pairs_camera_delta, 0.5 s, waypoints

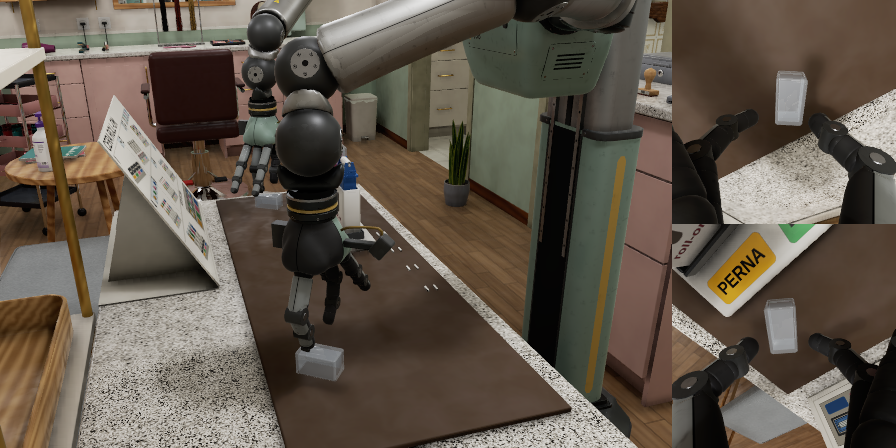R -151 -95 1349, 2 93 36, -35 35 -87, 45, tips 0 -32 145, 23 99 132, 0 30 147, -23 103 129. L -22 125 770, 3 93 37, -40 35 -85, 45, tips 0 32 145, 23 -102 129, 0 -31 147, -23 -101 130. Base. Camera 1231, -3 -93 -37

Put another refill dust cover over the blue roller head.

R: position x=+0 y=+0 z=+1 grip=+1 thumb thumb_x=+0 thumb_y=+0 thumb_z=+0 index index_x=+0 index_y=+5 index_z=-4 middle middle_x=+0 middle_y=+0 middle_z=+0 ring ring_x=+0 ring_y=+0 ring_z=+0 | L: position x=-1 y=+7 z=-7 rotation rx=-0.5 ry=-1.1 rz=-0.5 grip=+1 thumb thumb_x=+0 thumb_y=+0 thumb_z=-1 index index_x=+0 index_y=+0 index_z=+0 middle middle_x=+0 middle_y=+0 middle_z=-1 ring ring_x=+0 ring_y=-1 ring_z=-1 | base forward=+0 left=+0 turn_left=+0.0
